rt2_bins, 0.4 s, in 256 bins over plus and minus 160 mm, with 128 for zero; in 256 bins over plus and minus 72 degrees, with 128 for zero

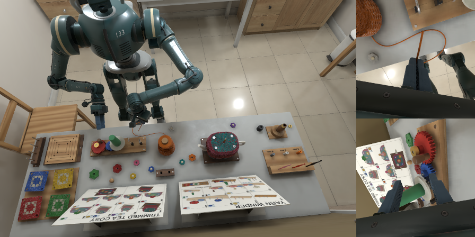R 421 -135 123, 87 0 -50, -50 -1 -87, 50. L 420 102 141, 1 -1 -100, -52 -86 0, 2. Base. Camera 869 275 1052, -44 2 -90, 9 100 -2

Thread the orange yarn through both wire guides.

0 128 128 128 128 128 128 139 137 136 125 128 128 100 255 128 128 128
